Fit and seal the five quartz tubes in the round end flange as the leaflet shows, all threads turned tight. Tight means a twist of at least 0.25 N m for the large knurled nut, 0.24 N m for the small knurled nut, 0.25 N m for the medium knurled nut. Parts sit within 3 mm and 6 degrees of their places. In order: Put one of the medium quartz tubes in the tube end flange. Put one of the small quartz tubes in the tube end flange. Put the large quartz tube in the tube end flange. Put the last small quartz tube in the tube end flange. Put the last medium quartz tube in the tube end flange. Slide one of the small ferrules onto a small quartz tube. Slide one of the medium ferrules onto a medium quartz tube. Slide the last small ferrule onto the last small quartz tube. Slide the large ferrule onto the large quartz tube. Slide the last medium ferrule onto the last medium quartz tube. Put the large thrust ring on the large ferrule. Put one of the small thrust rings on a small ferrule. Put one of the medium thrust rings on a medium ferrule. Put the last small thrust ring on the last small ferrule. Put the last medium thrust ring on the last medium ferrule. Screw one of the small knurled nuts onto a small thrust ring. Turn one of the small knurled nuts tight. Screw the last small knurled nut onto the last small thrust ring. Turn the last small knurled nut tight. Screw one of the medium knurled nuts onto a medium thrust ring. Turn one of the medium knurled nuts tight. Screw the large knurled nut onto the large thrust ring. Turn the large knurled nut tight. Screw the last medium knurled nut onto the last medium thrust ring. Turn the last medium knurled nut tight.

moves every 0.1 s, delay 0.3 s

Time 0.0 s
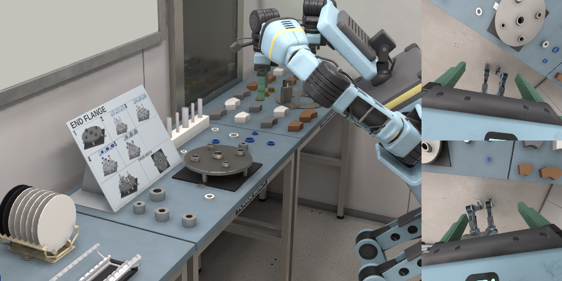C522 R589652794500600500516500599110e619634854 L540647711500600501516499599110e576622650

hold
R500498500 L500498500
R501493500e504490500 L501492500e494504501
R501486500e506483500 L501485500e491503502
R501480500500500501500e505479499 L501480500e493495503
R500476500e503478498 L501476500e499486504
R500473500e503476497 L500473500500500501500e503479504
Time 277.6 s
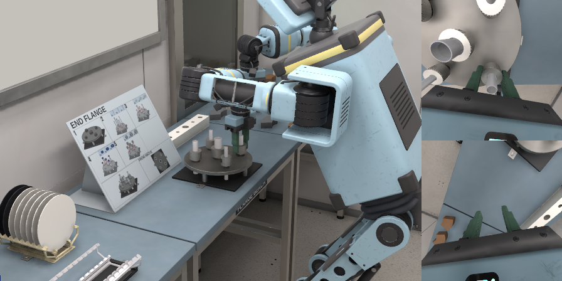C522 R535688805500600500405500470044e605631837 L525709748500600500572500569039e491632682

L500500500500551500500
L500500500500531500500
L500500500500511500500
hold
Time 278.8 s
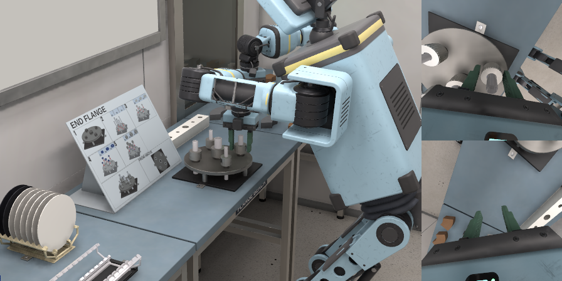C522 R535688805500600500405500470044e605631837 L525709748500600500595500468049e491632682

L500500500500447500500
L500500500500446500500
L500500500500447500500e500498500
L500500500500447500500
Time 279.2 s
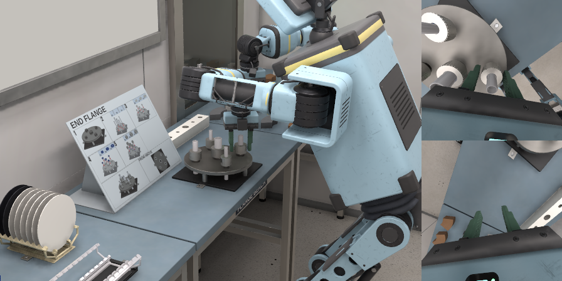C522 R535688805500600500405500470044e605631837 L525709748500600500598500520049e491631683

L500499500500446500500
L500500500500446500500
L500500500500446500500e501498501
L500500500500446500500
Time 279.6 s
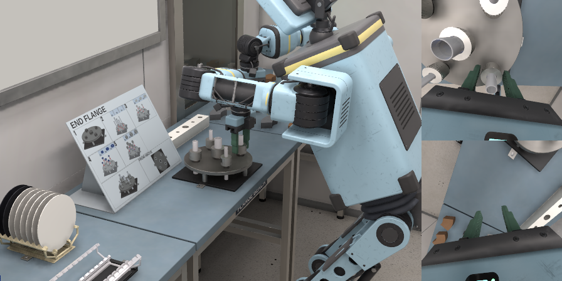C522 R535688805500600500405500470044e605631837 L525709748500600500554500584049e491631683

L500500500500447500500
L501501499500446500500
L500500500500446500500
L500500500500446500500e500497500
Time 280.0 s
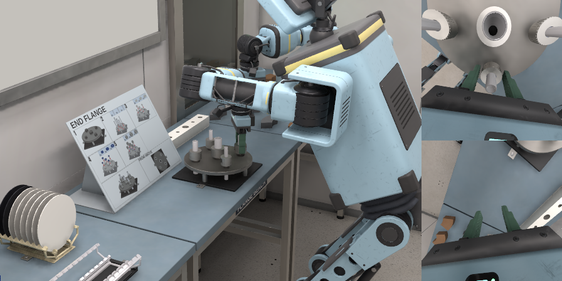C522 R535688805500600500405500470044e605630837 L525709748500600500476500597049e491631683

L500500500500446500500
L500499500500447501500
L500500500500446501500
L500500500500446500500
